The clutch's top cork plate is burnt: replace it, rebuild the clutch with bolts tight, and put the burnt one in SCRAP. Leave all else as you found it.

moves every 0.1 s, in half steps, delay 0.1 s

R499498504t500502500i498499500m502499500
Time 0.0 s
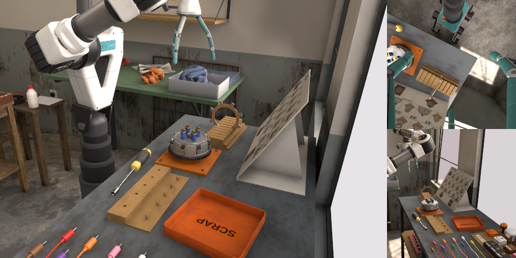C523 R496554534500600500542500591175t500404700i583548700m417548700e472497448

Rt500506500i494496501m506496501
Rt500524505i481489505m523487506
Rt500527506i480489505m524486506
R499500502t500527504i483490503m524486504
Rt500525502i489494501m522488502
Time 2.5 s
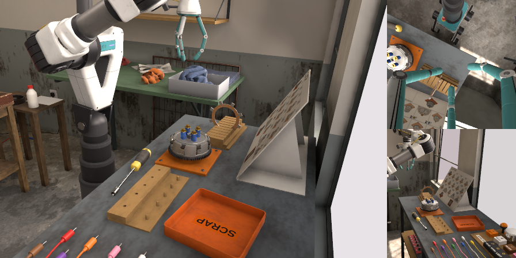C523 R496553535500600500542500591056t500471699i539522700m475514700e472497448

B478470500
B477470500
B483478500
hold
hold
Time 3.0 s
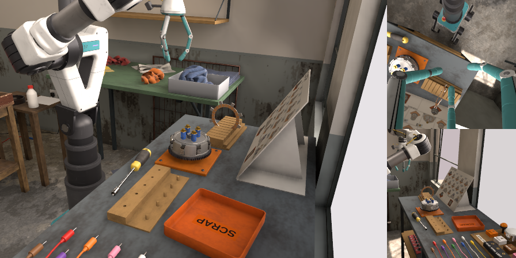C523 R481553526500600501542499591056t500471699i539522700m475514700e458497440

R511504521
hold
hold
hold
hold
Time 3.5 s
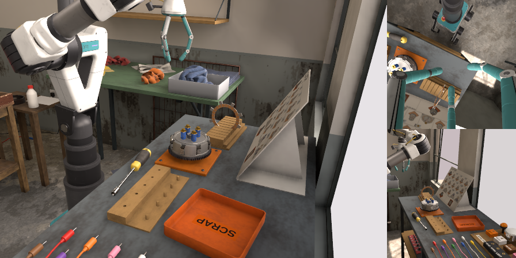C523 R483554530500600500542500591056t500471699i539522700m475514700e459497442

hold
hold
hold
hold
R495512484503482502500
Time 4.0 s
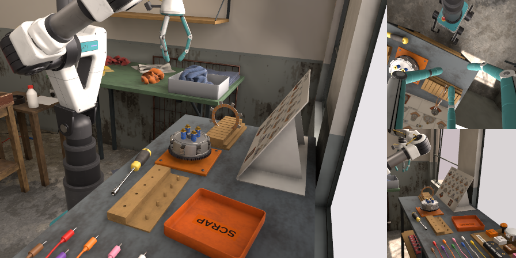C523 R482553527500600500542500591056t500471699i539522700m475514700e459497441

R489526459508462506500
R482546423513432513500
R478562394514408518500e489600390
R473572381513392523500e476588393
R473578378510386526500e464560406
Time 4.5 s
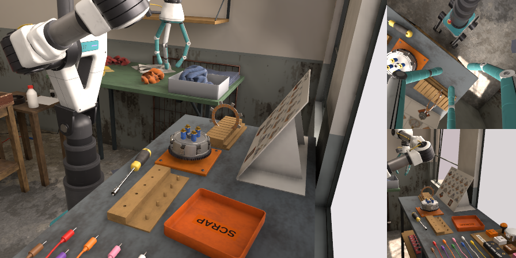C523 R480559518494600505513496599056t500471699i539522700m475514700e459508429

R472578380505384529500e459526428
R472578382502384530500e458492450
R471578384497384530500e462468471
R470578386492384529500e464450485
R469584393488382529500e477452500
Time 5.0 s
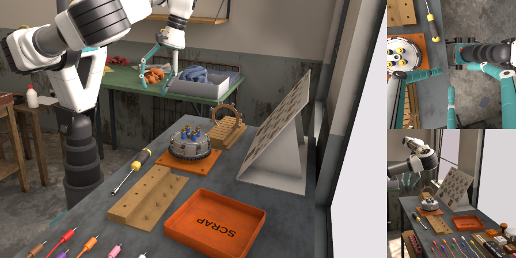C523 R473575492473596496441487579056t500471699i539522700m475514700e452513415

R469592400485382526500e489456514
R470606414480384523500e506470528
R472614428478386518500e520490530
R476606446479402514500e528512526
R481586463483422509500
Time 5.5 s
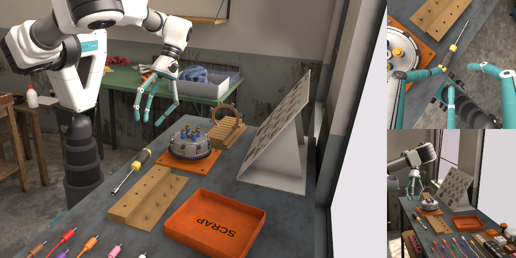C523 R467595470473589462404477515056t500471699i539522700m475514700e450505418

R486554479489450504500
R492526491
hold
hold
hold
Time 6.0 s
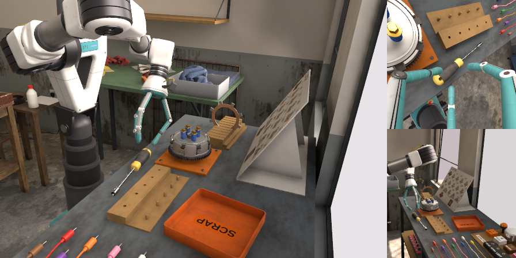C523 R466606464486584448405473482056t500471699i539522700m475514700e454509420

hold
hold
R499498502
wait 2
R497510498
R495524491
R491542485499498502500
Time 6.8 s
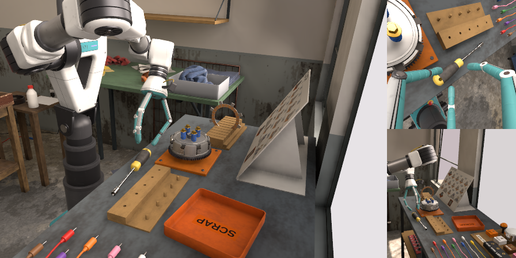C523 R466607463486584448405473482056t500471699i539522700m475514700e454509420

R489552481
R491550483
R493542487
R495530491
R496522495
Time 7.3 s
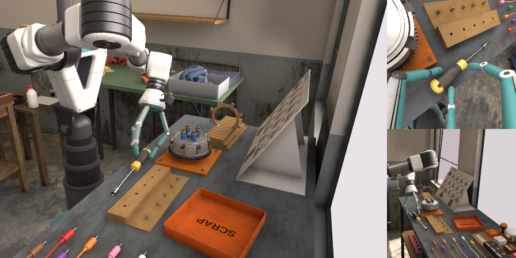C523 R464616459486584447406472481056t500471699i539522700m475514700e455515418

hold
R498506499
hold
hold
hold
Rt500509501m508496500
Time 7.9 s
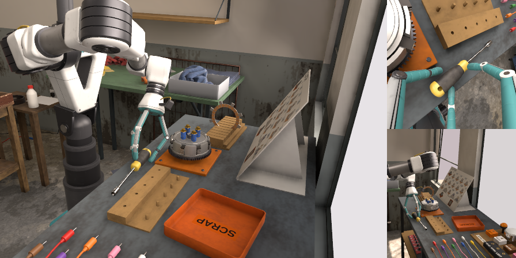C523 R464619458486584447406473481056t500471699i539522700m475514700e455517417

hold
Rt500506500
Rt500505499m507495499
Rt500507498m510492498
Rt500509497m512489496
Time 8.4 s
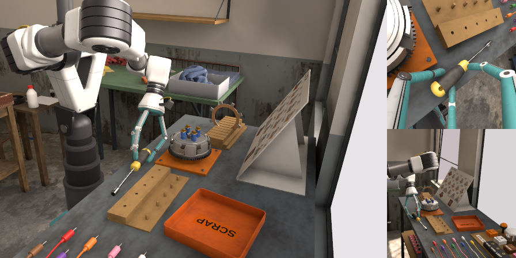C523 R464619458486584447406473481048t500478700i539522700m480513701e455518417

Rt500511497m514487495
Rt500512496m513485494
Rt500513496m513483494
hold
hold
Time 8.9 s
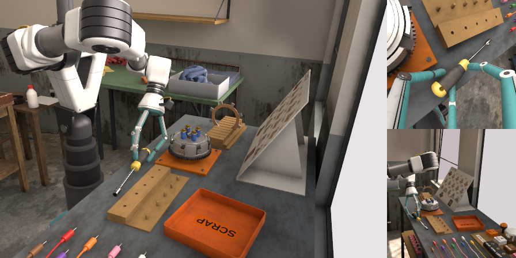C523 R464619458486584447406473481046t500479699i539522700m482513700e455518417

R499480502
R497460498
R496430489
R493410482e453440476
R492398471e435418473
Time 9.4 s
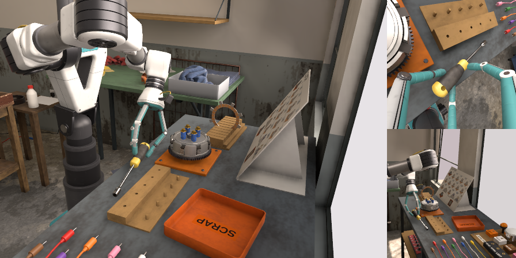C523 R464612457486584448406473481046t500479699i539522700m482513700e453514416

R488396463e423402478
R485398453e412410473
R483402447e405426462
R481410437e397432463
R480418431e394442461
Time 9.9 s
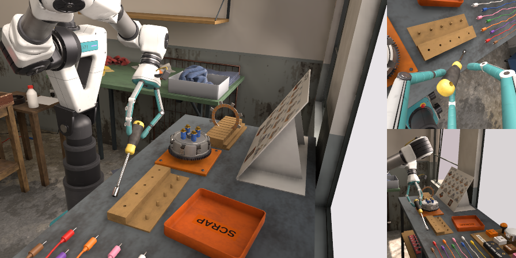C523 R462592448486584448406473481045t500480699i539522700m482512700e438497410

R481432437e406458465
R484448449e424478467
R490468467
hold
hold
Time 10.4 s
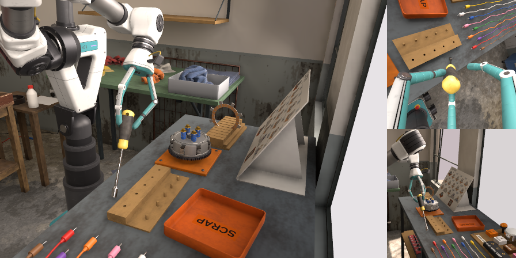C523 R458581437486584448406473481045t500480699i539522700m481512700e421489404

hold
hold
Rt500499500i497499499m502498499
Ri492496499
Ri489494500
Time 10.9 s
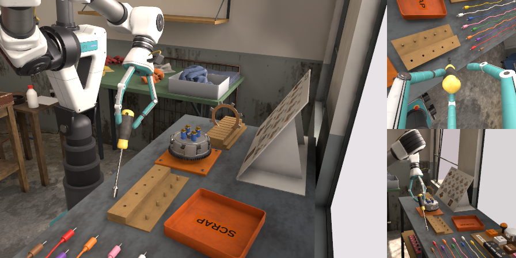C523 R458581436486584448406473481045t500478699i537522699m481512700e420489404

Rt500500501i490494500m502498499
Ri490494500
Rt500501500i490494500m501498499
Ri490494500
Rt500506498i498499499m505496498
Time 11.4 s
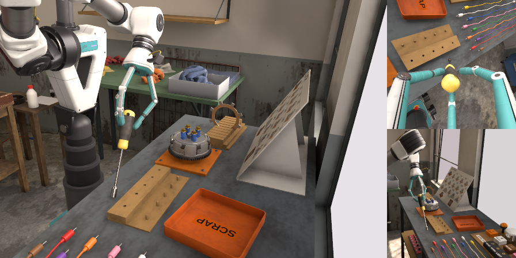C523 R458581436486584447406473481033t500477700i521512699m481512700e420489404

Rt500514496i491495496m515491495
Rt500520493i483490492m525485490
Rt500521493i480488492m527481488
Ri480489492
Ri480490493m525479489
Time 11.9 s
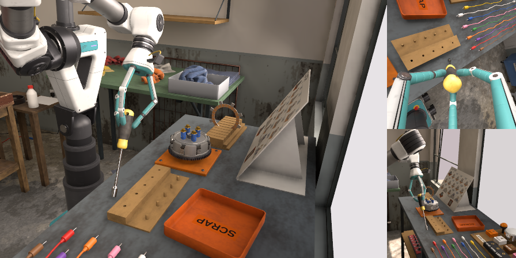C523 R458581436486584447406473481026t500481699i516509697m484513699e420489404

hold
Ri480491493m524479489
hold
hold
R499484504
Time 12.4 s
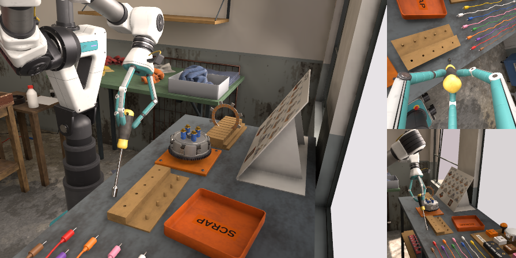C523 R458581436486584448406473481026t500481699i516509697m484513699e420489404

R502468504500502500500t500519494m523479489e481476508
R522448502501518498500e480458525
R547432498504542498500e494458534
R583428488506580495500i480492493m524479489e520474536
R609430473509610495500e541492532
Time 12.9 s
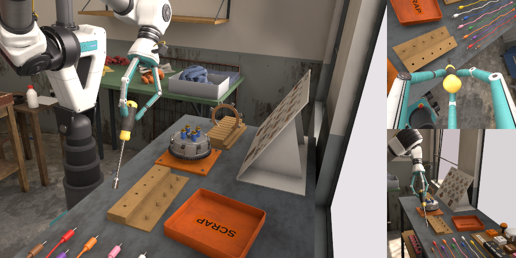C523 R462573436480585451404473493026t500481699i515509697m483512699e418484407

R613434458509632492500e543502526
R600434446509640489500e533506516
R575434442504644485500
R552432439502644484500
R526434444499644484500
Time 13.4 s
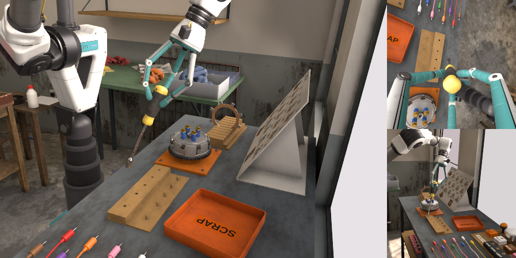C523 R480561430456589489434477571026t500481699i514510698m482512700e425483412

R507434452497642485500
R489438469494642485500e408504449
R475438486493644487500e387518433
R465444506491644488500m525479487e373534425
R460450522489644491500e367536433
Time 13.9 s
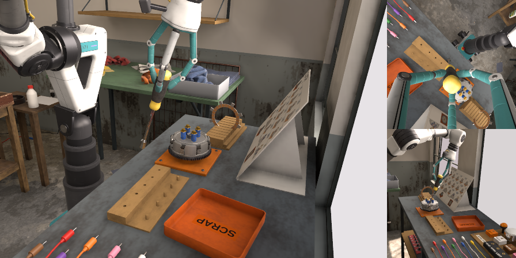C523 R482549424474594524523482596026t500481699i514510697m482512700e411484404

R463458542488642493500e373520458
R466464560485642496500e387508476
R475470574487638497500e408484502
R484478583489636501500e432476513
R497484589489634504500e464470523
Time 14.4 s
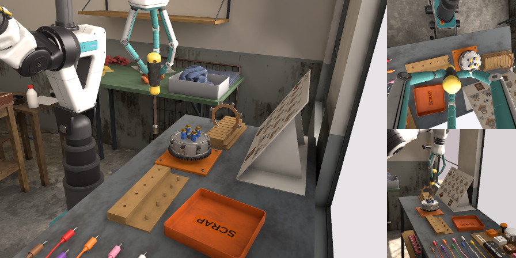C523 R477542433505597525592486537026t500481699i514510697m482511699e387486395

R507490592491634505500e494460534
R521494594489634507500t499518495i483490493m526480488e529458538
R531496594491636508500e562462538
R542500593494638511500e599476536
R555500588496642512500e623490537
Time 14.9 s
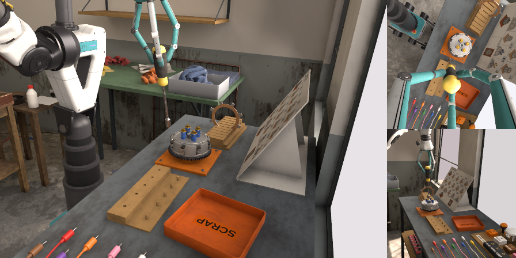C523 R481541450516599505585489449026t500480699i514510697m482511699e387477403

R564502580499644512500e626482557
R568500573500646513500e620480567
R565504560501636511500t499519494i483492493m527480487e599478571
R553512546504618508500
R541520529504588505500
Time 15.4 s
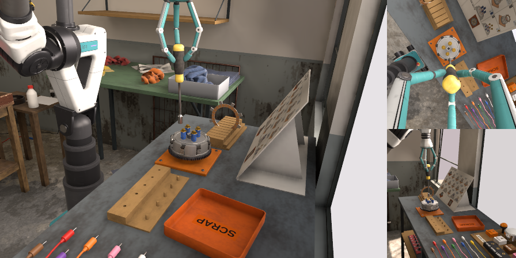C523 R493542464505600494506493400026t500480699i514510697m482511699e412472416

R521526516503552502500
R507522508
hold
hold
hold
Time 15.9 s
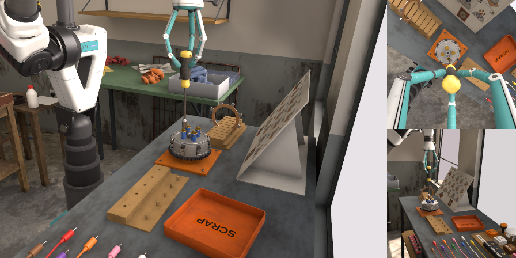C523 R496546466501600494476495403026t500480699i514510697m482511699e418471422

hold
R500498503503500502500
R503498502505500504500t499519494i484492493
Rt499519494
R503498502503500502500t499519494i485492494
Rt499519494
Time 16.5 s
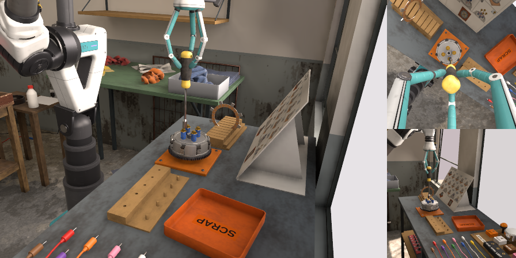C523 R497546466499600497476496403026t500480699i514510697m482511699e419472421

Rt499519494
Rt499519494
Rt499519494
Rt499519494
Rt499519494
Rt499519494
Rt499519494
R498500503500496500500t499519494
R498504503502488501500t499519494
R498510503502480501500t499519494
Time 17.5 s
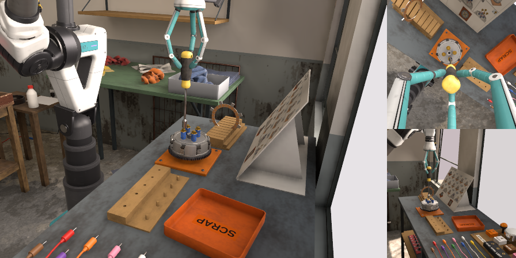C523 R497547466499600497477497403026t500480699i514510697m482511699e419472421

R499512502502474501500t499519494
R498510503500450500500t499519494
R499504504500412500500t499519494m527480487e515532471
R498502506500378500500t499519494
R496502505500356500500t499519494
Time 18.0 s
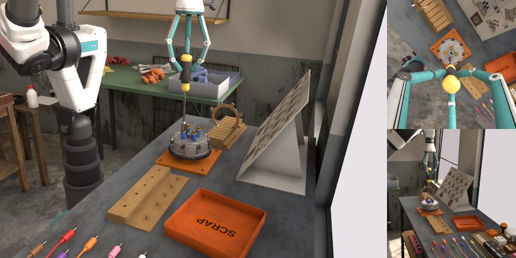C523 R497549466499600498512498401026t500480699i514510697m482511699e421476417

R496502505500348500500t499519494e523556457
R496502505500346500500t499519494
R498500503499346502500t499519494e521554463
R496500505499346502500t499519494i486492495
R496500502499344502500t499519494e520556467
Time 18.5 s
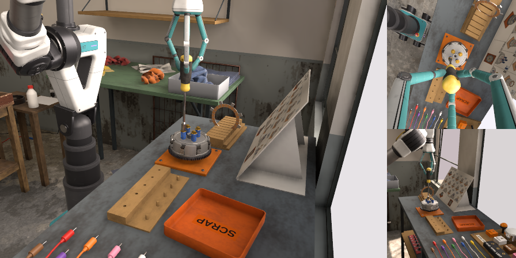C523 R496549467502600498592498460026t500480699i514510697m482511699e426486410

R496500502500344500500t499519494
R497500500500344500500t499519494
R497500500500346500500t499519494e521556476
R497500500500346500500t499519494
R497498500500344500500t499519494e513534487
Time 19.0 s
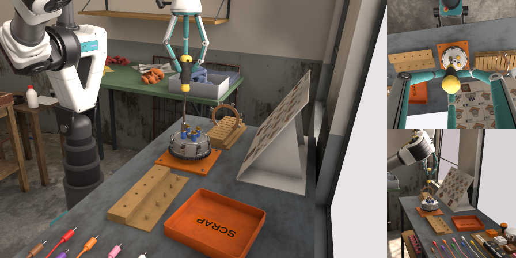C523 R496549467503600501579497562026t500480699i514510697m482511699e430497404

R497498500500344500500t499519494e511522493
R500498500500344500500t499519494e500504497
R499498502498344499500t499519494e500504497
R500498503498344499500t499519494e500500500
R502498501498344499500t499519494e503500502
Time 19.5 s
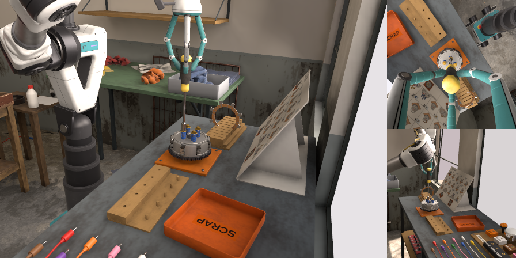C523 R496549466501600503483497599026t500480699i514510697m482511699e432501403

R502498501500346500500t499519494m528480487e503500502
R502498501500346500500t499519494e502496504
R500498503500344500500t499519494e498488506
R502498504500344500500t499519494e502496504
R502498504500344500500t499519494e502492507
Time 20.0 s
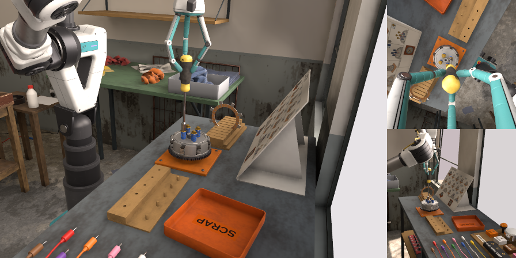C523 R496549466498600502405497532026t500480699i515510697m482511699e433500404

R502498504500360500500t499519494e506504502
R502498504500388500500t499519494i486493495
R499498504500424500500t499519494
Rt499519494
Rt499519494
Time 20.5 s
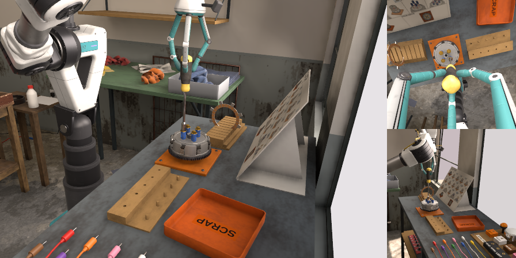C523 R496549466497600500412497453026t500480699i515510697m482511699e435500405

Rt499519494
Rt499519494
Rt499519494
Rt499519494
R499488504t499519494m527479486
R499478504t499519494
R499472504t499519494e495488504
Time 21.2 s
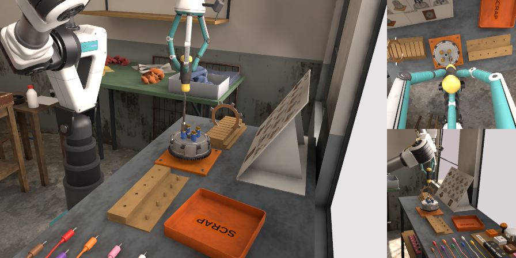C523 R496549466497600500414497450026t500480699i515510697m482511699e435501405

R498472503498506499500t499519494e492484504
R498482503498546499500t499519494e485476503
R499490502500592500500t499519494i485494495e475468503
R500496503500630500500t499519494e471462505
R502496504500648500500t499519494
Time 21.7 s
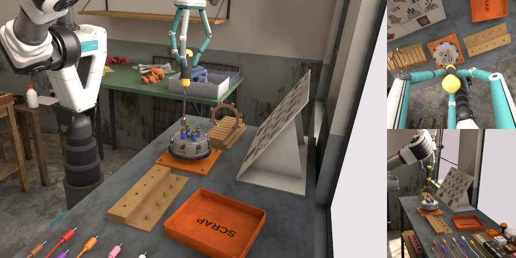C523 R496545466497600501403497476026t500480699i515509697m483511699e433497407

R502496507500652500500t499519494e469456511
R504496508498654499500t499519494
R507498508498654499500t499519494e468450521
R508498509498654499500t499519494e470450525
R511498511500654500500t499519494e471448531
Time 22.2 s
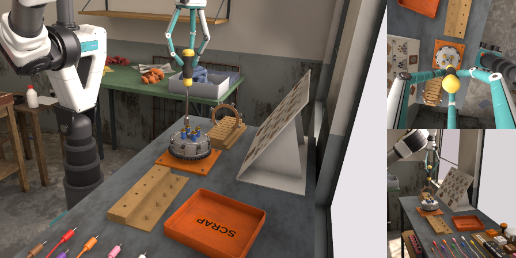C523 R497545467499600502431498572026t500480699i515510697m483511699e427488409

R513496513501654498500t499519494e475446536
R513496513500654500500t499519494e477446543
R513496513498654499500t499519494e478446548
R513496513500654500500t499519494e480446555
R516496512500654497500t499519494e491462544
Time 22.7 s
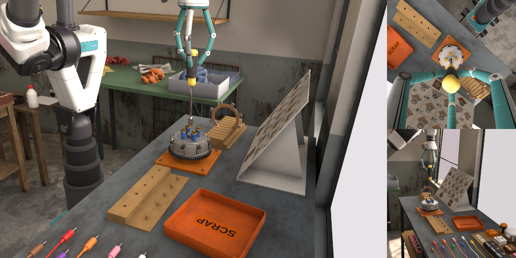C523 R500545468502600502530498595026t500480699i515510697m483511699e422476418

R517496513500654497500t499519494e504482528
R519498512500654497500t499519494e513494520
R517498511500654500500t499519494e517496521
R517498511500654500500t499519494e518498519
R514496511500654500500t499519494e518498519
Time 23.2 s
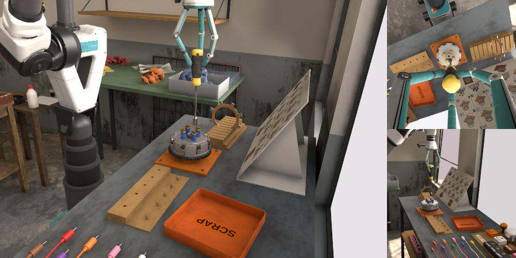C523 R504545470503600499598498520026t500480699i515510697m483511699e422471425

R515498509501654498500t499519494e517496521
R514498508501654498500t499519494e518500516
R512498507501654498500t499519494e516500515
R509496507500654500500t499519494e518506509
R508498503500654500500t499519494e515504509
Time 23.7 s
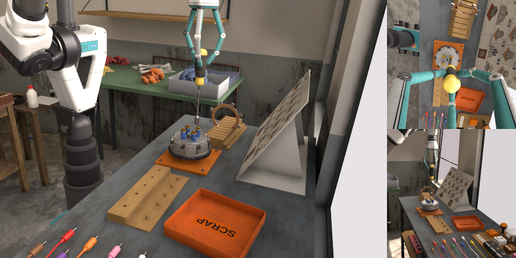C523 R507545471501600498565498424026t500480699i515510697m483511699e425470429

R506502502500654500500t499519494e515506504
R503506502498648499500t499519494
R500506503498608499500t499519494
R500502503498562499500t499519494
Rt499519494
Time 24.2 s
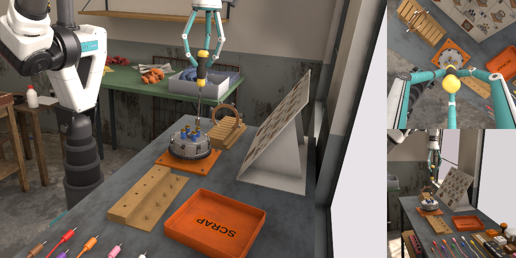C523 R508546471498600498475497403026t500480699i515510697m483511699e427470432

Rt499519494m527478487
Rt499519494
Rt499519494
Rt499519494
Rt499519494
R498500503500494500500t499519494
R496506505500486497500t499519494
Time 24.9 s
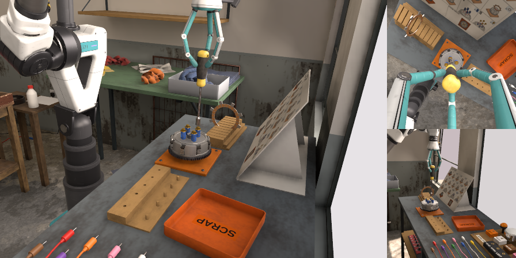C523 R508546471499600498470497405026t500480699i515510697m483511699e427469433

R495510504500478497500t499519494
R496512505500474497500t499519494
R498510503498452499500t499519494
R499506504500414500500t499519494
R498506503500378500500t499519494e519546449
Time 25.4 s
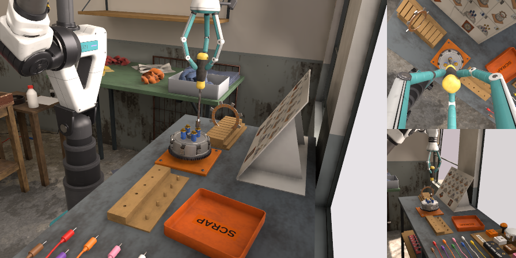C523 R508548471500600498484498401026t500480699i515510697m483511699e427470430

R498502503500356500500t499519494i486494495
R498502503500348500500t499519494i486494495e522554449
R496502505500346500500t499519494
R498502503500346500500t499519494e525558454
R498502503500344500500t499519494
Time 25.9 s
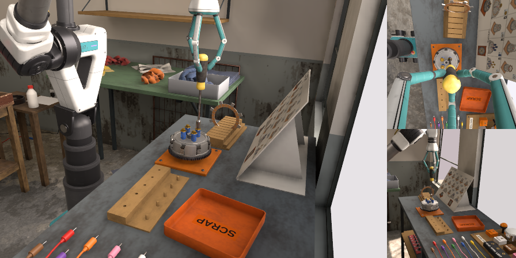C523 R508549472502600499570498428026t500480699i515510697m483511699e431480421

R499500502499344502500t499519494e527558465
R498500503499344502500t499519494
R499500502499346502500t499519494e526552477
R499498502500346500500t499519494
R499498502500344500500t499519494
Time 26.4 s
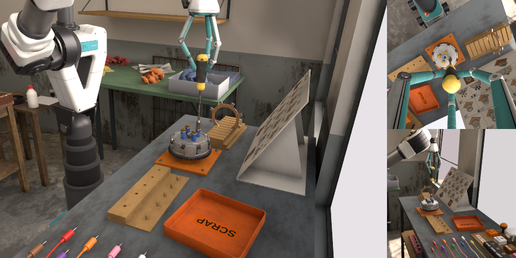C523 R507549472502600501596498527026t500480699i515510697m483511699e436491414

R499498502500344500500t499519494e529554485
R499498502500344500500t499519494e521534493
R499498502500344500500t499519494e514520498
R498498503500344500500t499519494e506506502
R499498504500344500500t499519494e508506503
